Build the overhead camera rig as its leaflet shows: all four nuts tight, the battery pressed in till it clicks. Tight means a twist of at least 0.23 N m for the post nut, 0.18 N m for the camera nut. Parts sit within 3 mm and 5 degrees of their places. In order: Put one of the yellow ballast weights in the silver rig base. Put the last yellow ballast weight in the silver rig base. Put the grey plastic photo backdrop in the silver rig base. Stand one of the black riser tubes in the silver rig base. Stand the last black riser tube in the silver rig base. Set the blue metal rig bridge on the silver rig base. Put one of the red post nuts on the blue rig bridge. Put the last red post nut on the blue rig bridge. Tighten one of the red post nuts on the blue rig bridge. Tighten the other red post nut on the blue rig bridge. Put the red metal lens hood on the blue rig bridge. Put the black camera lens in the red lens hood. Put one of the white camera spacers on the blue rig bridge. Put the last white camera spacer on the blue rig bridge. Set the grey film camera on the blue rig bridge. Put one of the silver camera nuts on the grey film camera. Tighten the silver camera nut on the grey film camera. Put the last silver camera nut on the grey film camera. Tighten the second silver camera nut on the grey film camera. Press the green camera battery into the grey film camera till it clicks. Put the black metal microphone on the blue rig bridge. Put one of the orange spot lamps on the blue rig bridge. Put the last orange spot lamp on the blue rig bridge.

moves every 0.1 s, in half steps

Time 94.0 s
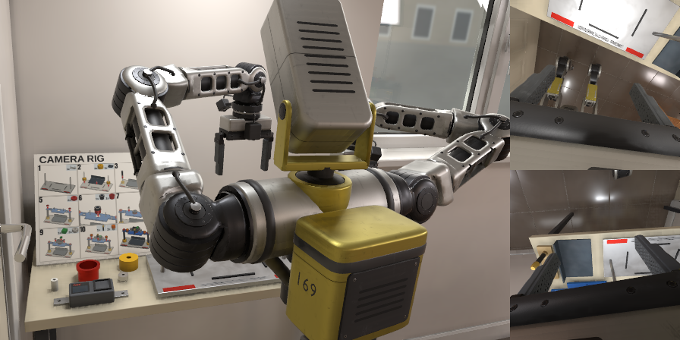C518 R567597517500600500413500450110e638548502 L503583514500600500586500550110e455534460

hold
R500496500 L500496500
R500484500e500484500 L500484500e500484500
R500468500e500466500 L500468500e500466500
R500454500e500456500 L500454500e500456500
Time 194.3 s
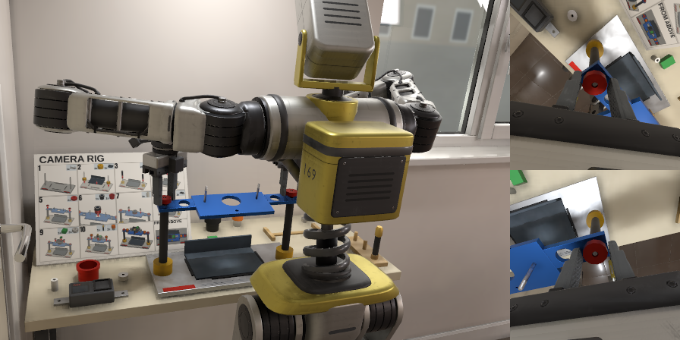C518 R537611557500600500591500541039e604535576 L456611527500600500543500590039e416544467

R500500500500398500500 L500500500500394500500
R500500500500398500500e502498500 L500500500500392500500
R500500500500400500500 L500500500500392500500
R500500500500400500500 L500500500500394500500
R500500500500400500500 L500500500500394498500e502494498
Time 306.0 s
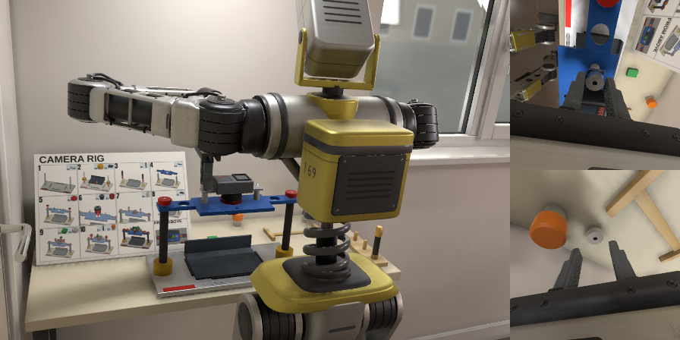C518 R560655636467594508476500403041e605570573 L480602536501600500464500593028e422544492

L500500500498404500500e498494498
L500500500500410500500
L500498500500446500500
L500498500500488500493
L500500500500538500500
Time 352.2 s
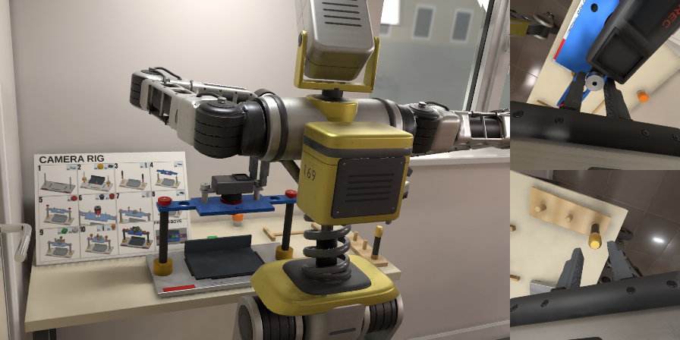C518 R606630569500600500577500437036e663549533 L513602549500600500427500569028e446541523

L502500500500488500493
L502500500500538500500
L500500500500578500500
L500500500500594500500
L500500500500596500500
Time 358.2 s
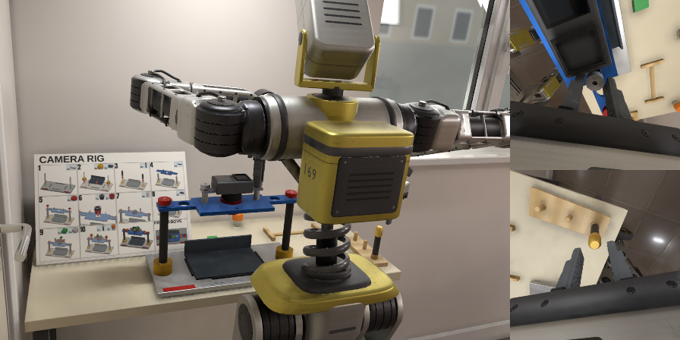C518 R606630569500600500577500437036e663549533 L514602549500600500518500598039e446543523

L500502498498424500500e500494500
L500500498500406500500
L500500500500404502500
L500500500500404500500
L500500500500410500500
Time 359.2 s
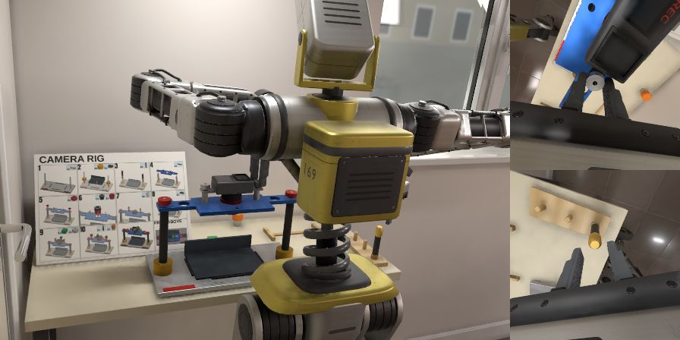C518 R606630569500600500577500437036e663549533 L514602549500600500444500583025e446543523

L500500500500596500495e500498500
L500500500500596500500
L500500500500590500500
L498500502500556500500
L498500502500512500515
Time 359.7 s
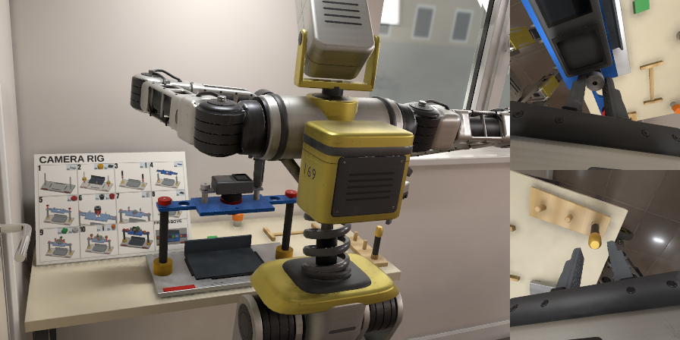C518 R606630569500600500577500437036e663548533 L514602549500600500519500598025e446543523

L500500502500462500503
L500500500500422500500
L500500498500406500500
L500500500500404500500e502490500
L500500500500404500500
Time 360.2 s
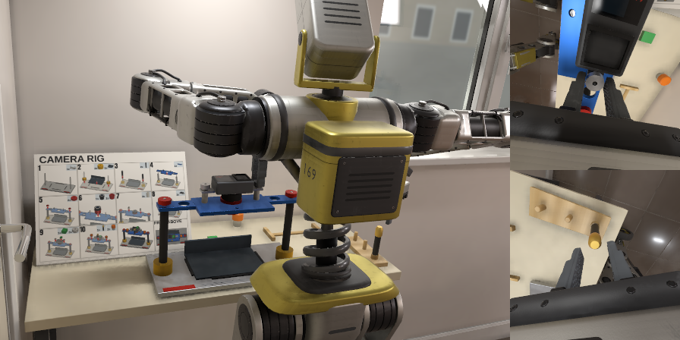C518 R606630569500600500577500437036e663549533 L514602549500600500464500593028e446542523

L500500500500410500500
L500500500500444500500
L500500500500488500493
L500500500500538500500
L500500500500578500500
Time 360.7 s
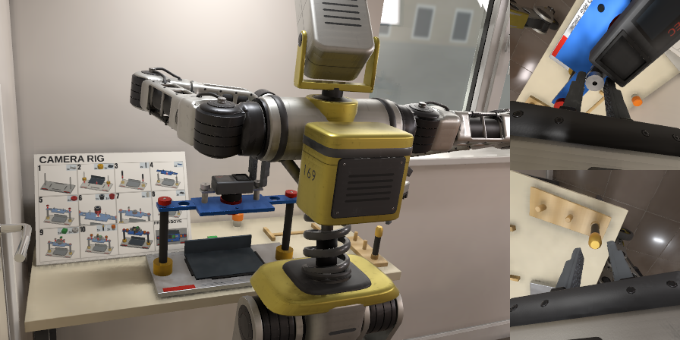C518 R606630569500600500577500437036e663549533 L514602549500600500431500572028e446542523

L500500500500594500500
L500500500500596500500
L500500502500596500500
L500500502500588500500
L500500502500554500496
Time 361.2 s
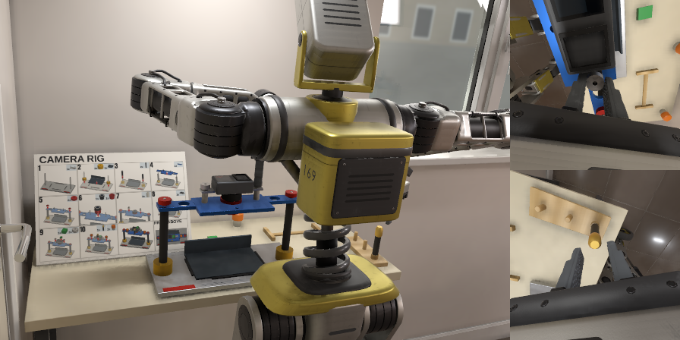C518 R606630569500600500577500437036e663549533 L514602549500600500512500599024e446543523

L500500502500512500514
L500500502500462500504
L500500498500424500500e500492500
L500500498500406500500
L500500500500404500500
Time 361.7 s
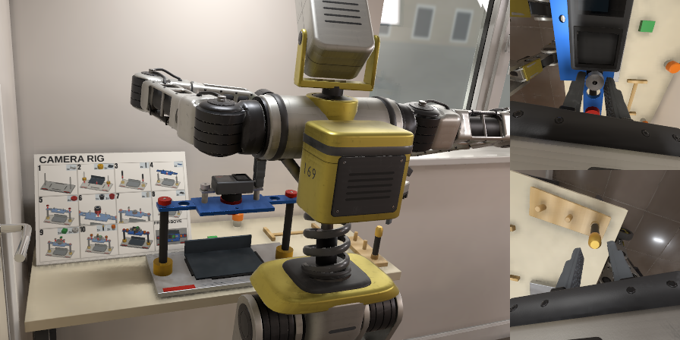C518 R606630569500600500577500437036e663548533 L514602549500600500472500596028e446542523

L500502500500404500500
L500500500500410500500
L500500500500444500500
L500500500500488500493
L500500500500538500500
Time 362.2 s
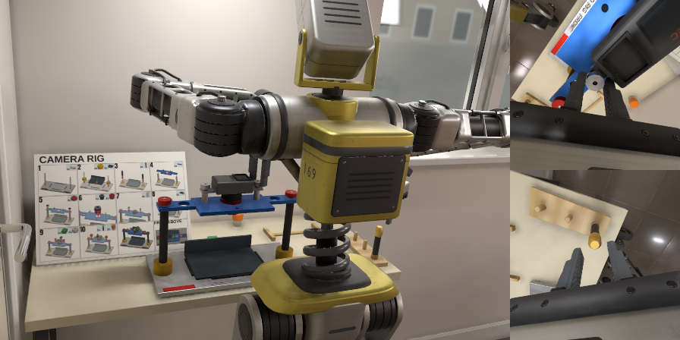C518 R606630569500600500577500437036e663548533 L514602549500600500422500563027e446542523

L500500500500578500500
L498500500500594500500
L498500500500596500495e502492500
L498500500500596500500
L498500500500590500500
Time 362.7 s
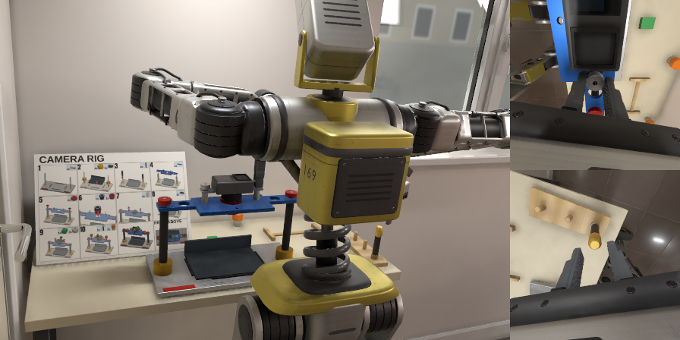C518 R606630569500600500577500437036e663549533 L514602549500600500496500600025e446542523

L498500502500556500500
L498500502500512500515
L498500502500462500503
L500500498500422500500
L500500498500406500500
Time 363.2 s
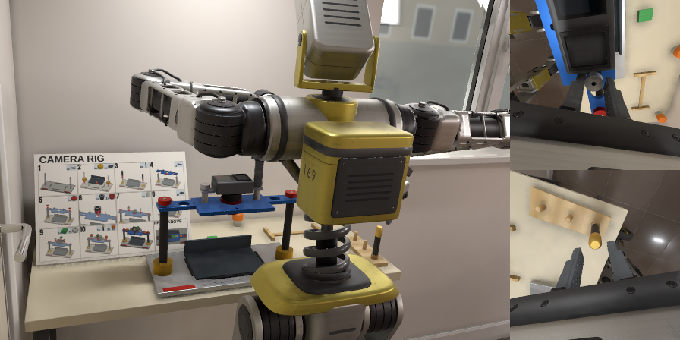C518 R606630569500600500577500437036e663549533 L513602549500600500500500600028e446542523

L500500500500404500500
L500500500500404500500
L500500500500410500500
L500500500500444500500
L500500500500488500490
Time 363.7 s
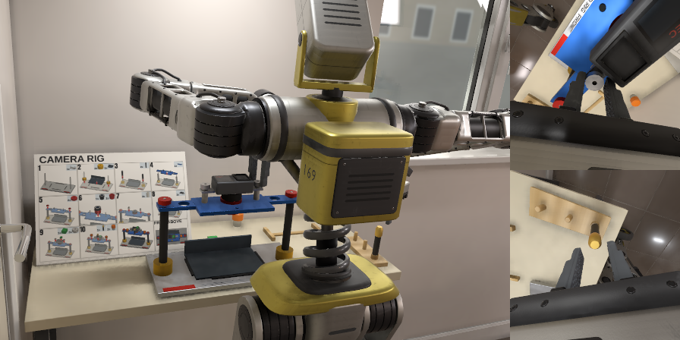C518 R606630569500600500577500437036e663549533 L514602549500600500424500565028e446542523

L500500500500538500500
L500500500500576502500
L500500500500594502500
L500500500500596500500e500496500
L498500500500596500490
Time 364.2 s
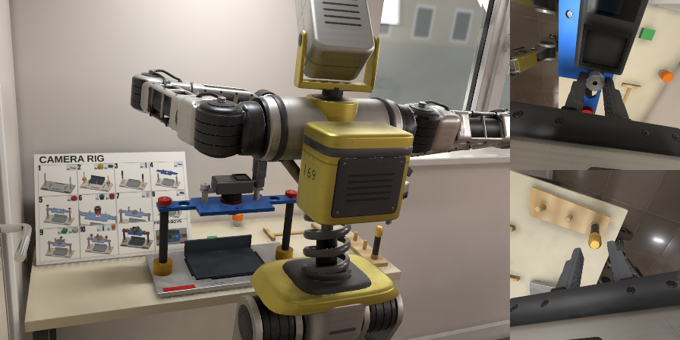C518 R606630569500600500577500437036e663549533 L514602549500600500469500595025e446542523

L498500500500590500500
L498500502500556500500
hold
hold
hold
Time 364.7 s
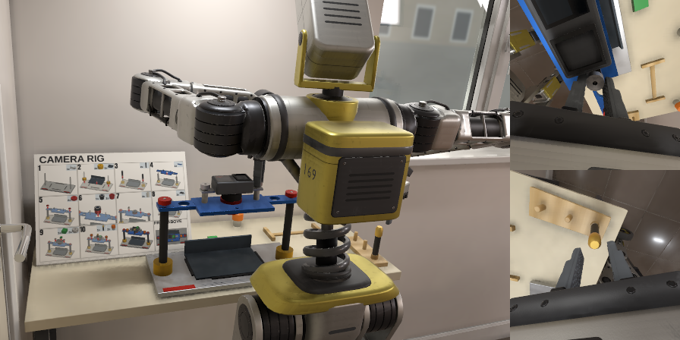C518 R606630569500600500577500437036e663549533 L514602549500600500520500598025e446543523

L498500502500458500515
L498500502500418500503
L500500500500404500500
L500500500500404500500
L500500500500404500500e502490500
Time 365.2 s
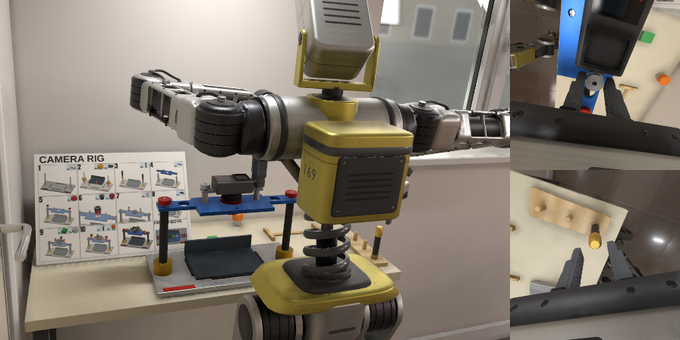C518 R606630569500600500577500437036e663549533 L514602549500600500455500590028e446543523

L500500500500410500500
L502500500500444500500
L502500500500488500490
L500500500500538500500
L500500500500578500500
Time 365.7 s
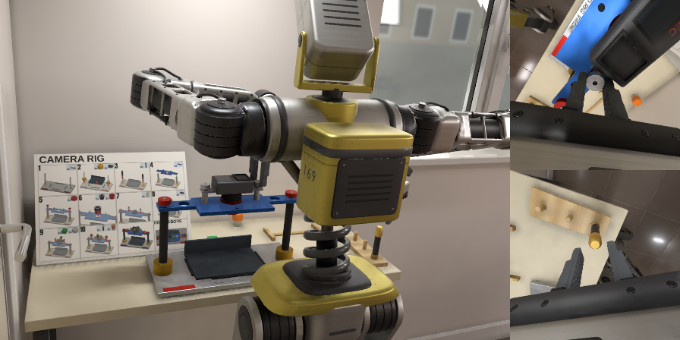C518 R606630569500600500577500437036e663549533 L514602549500600500431500572024e446542523

L500500500500594500500
L500500500500596500500
L498500500500596500490
L498500500500590500500
L498500502500556500500
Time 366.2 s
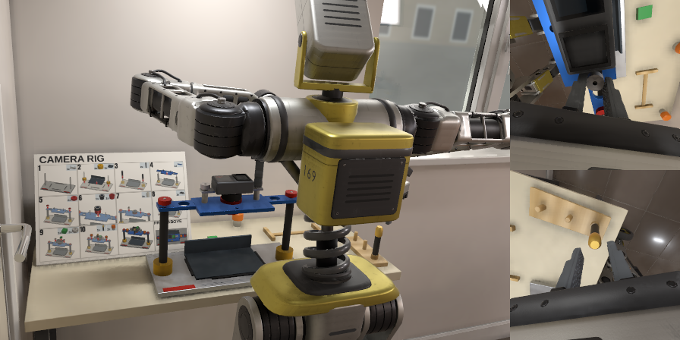C518 R606630569500600500577500437036e663549533 L514602549500600500512500599024e446543523

L498500502500512500515
L498500502500462500504
L498500502500422500500
L500500498500406500500e500492500
L502500500500404500500
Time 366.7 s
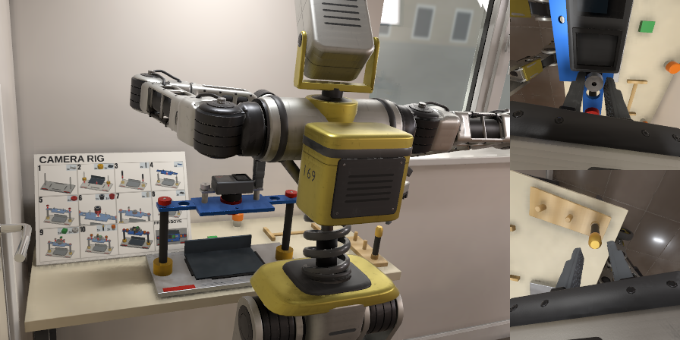C518 R606630569500600500577500437036e663549533 L513602549500600500473500596028e446543523

L502500500500404500500
L500500500500410500500
L500500500500444500500
L500500500500488500490
L500500500500538500500
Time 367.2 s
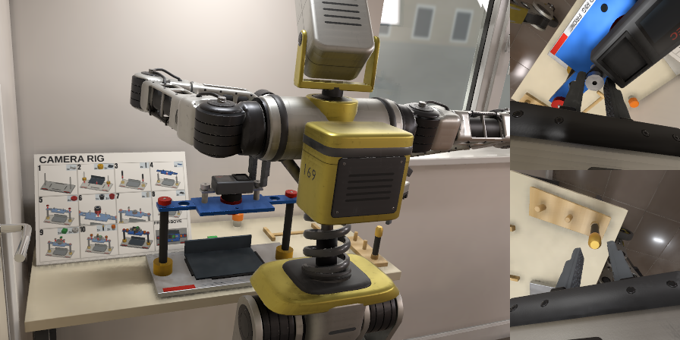C518 R606630569500600500577500437036e663549533 L514602549500600500423500564025e446542523

L500500500500576500500
L500500500500594500500
L498500500500596500500
L498500500500596500490e502494500
L498500500500590500500
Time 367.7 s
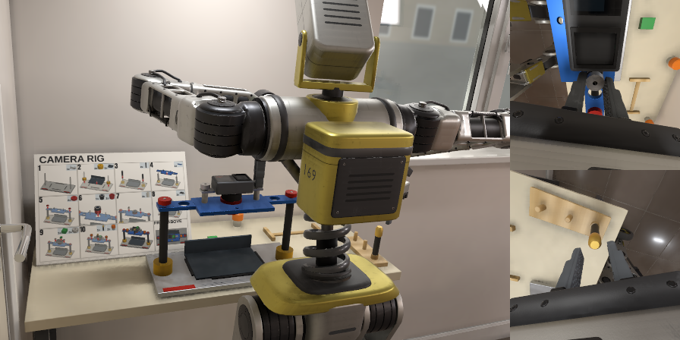C518 R606630569500600500577500437036e663549533 L514602549500600500496500600025e446543523

L498500502500556500500
hold
L498500502500502500500
hold
L498500502500492500515
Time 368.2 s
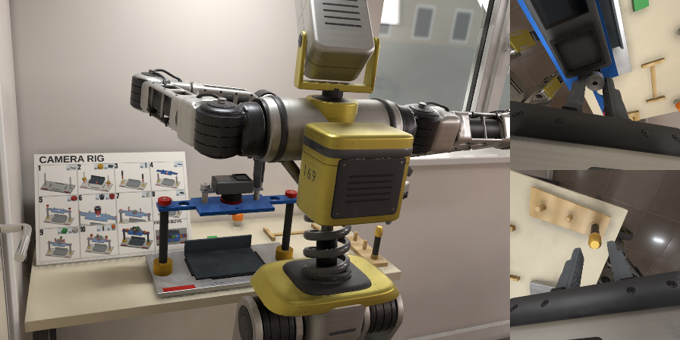C518 R606630569500600500577500437036e663549533 L514602549500600500521500598025e446543523

L498500502500458500503
L498500502500422500500
L500500500500406500500
L502500498500404500500
L502500500500404500500
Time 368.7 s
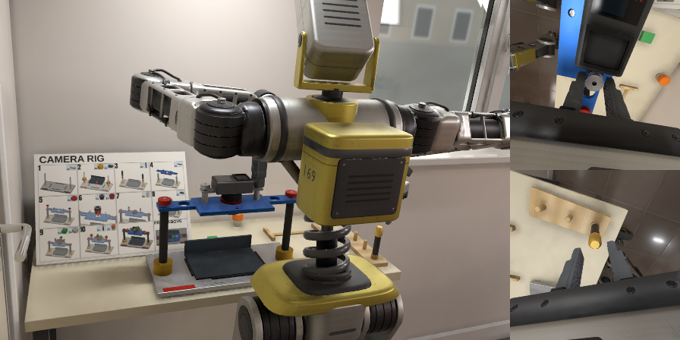C518 R606630569500600500577500437036e663549533 L514602549500600500455500589028e446542523

L500500500500410500500
L500500500500444500500
L500500500500488500490
L500500500500542500500
L500500500500584500500
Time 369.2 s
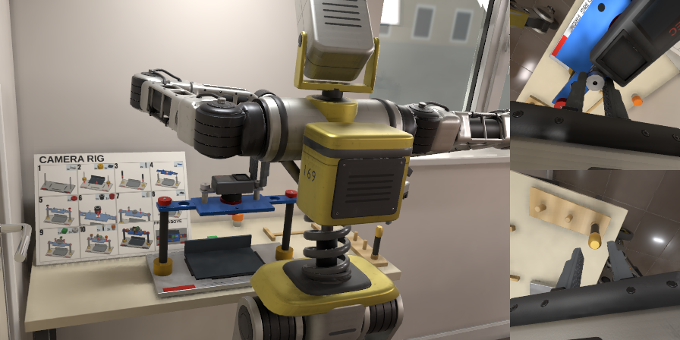C518 R606630569500600500577500437036e663549533 L514602549500600500426500567024e446543523

L500500500500600500500e500494500
L498500500500596500500
L498500500500560500490
hold
L500500502500504500500
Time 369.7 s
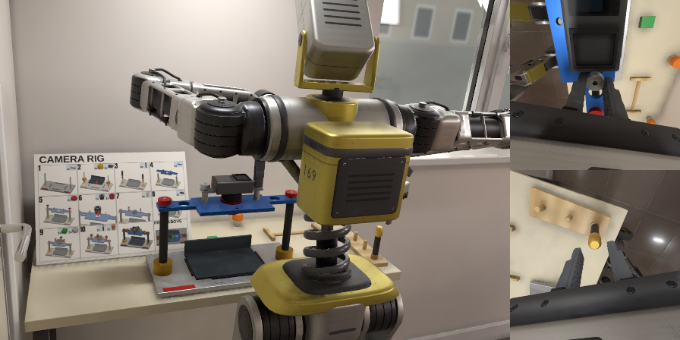C518 R606630569500600500577500437036e663549533 L514602549500600500488500599024e446542523

hold
hold
L500500500500500500515
L500500500500500500504
hold
L500500500
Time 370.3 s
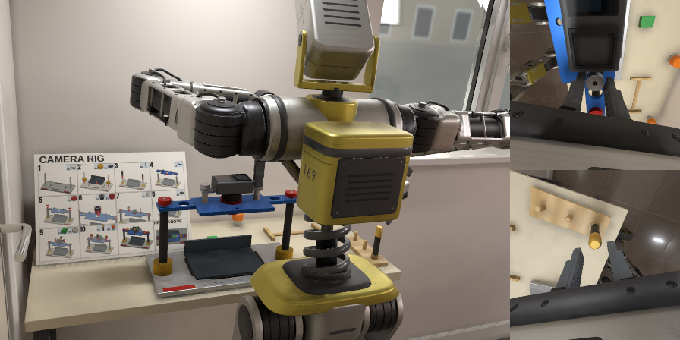C518 R606630569500600500577500437036e663549533 L514602549500600500489500599028e446542523

L500496500
L500476500
L498456502
L492454506500500500504
L485460517500498500500
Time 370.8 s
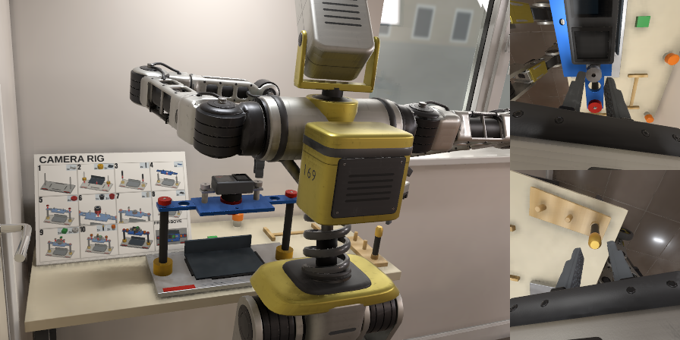C518 R606630569500600500577500437036e663549533 L513595549500600500489500599032e446539523

L464476538500496500500
L445494559500494500503
L434506570500492500500
L430516574500492500504
L436540568500490502500
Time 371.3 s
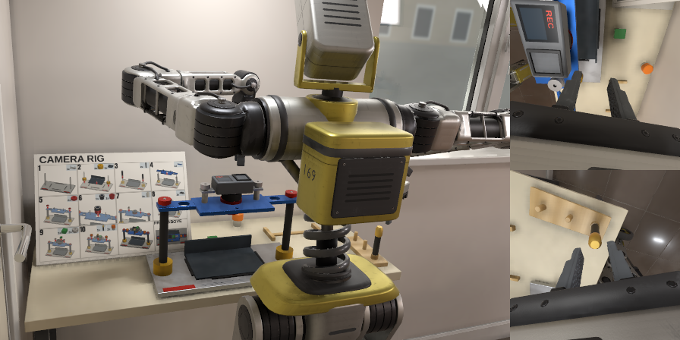C518 R606630569500600500577500437036e663549533 L500593563500600500484500599039e442539520

L447566557500490502504
L464588538502490500500
L479600523502492500503
L485608517502492500500
L489608515502492500503
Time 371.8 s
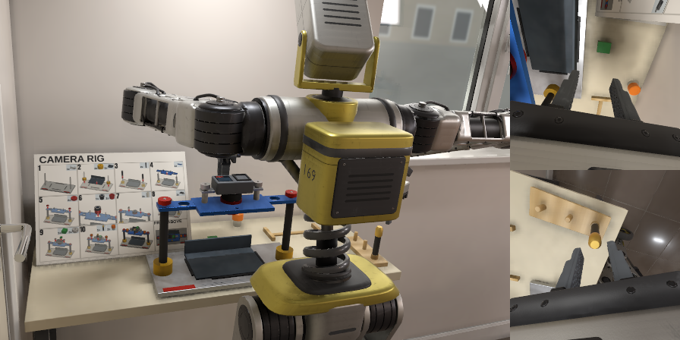C518 R606630569500600500577500437036e663549533 L488617575500600500474500597046e443552520

L489608513502492500500
L489606513500492500503
L489606513500492500500
L491602511502492500500
L492584508502494500500
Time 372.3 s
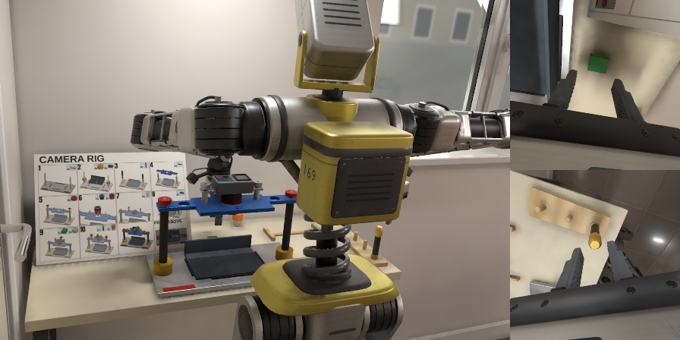C518 R606630569500600500577500437036e663549533 L485647578500600499467501594052e448567521

L494560508502496500500
L496530504
L498508500500498500505
hold
hold
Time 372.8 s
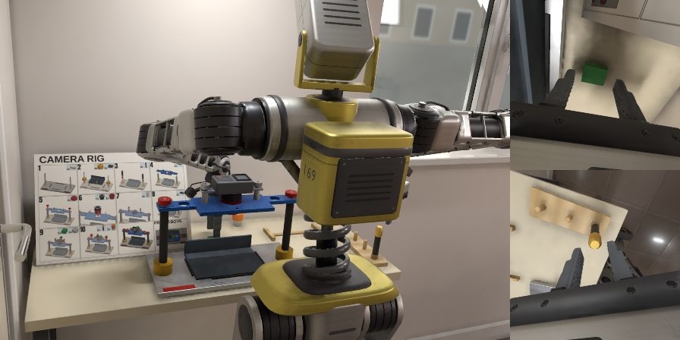C518 R606630569500600500577500437036e663549533 L484655579500600500464500593057e451571522

L502500500500500500497
hold
hold
hold
L500518500
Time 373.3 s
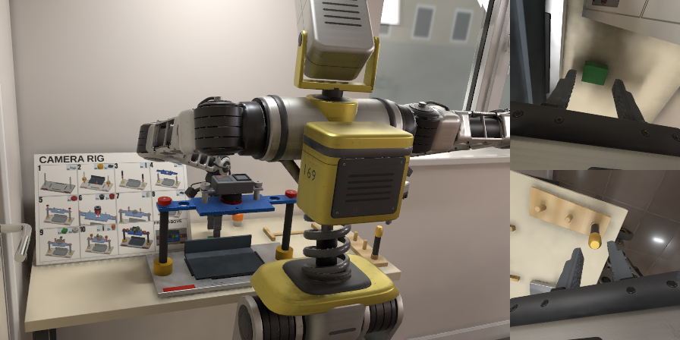C518 R606630569500600500577500437036e663549533 L484655579500600500464500593054e451571522

L502538500
L502540500500502502500
L500530502
L500518500
hold
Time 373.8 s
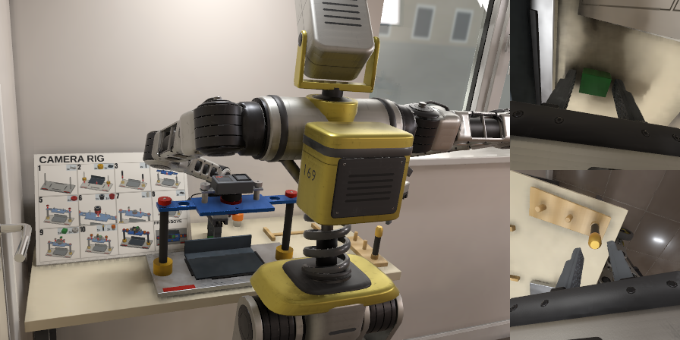C518 R606630569500600500577500437036e663549533 L485663579499600500465500594054e455576522

hold
L500500500500500500476
hold
hold
hold
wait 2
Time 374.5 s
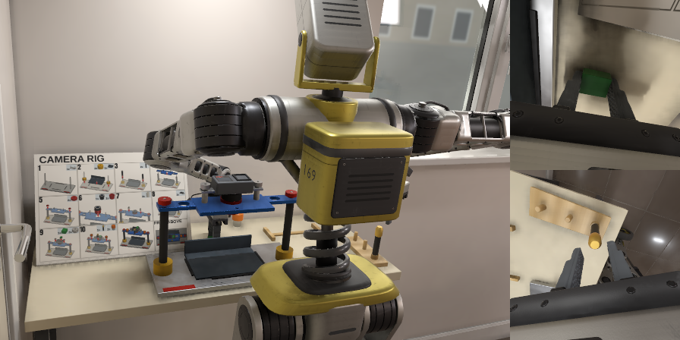C518 R606630569500600500577500437036e663549533 L485663579499600500465500594037e455576522

L500476500500500500490
L502448498e478464501
L502422494
L503406488
L505398488
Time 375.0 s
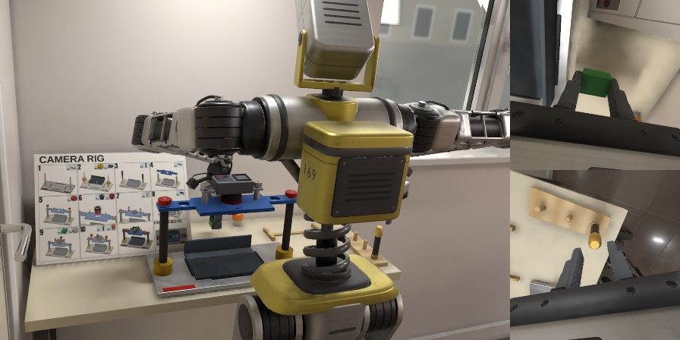C518 R606630569500600500577500437036e663549533 L485645577499600500465499594037e448566522

L507398488
L507398488
L505398486
L505398486
L505398488
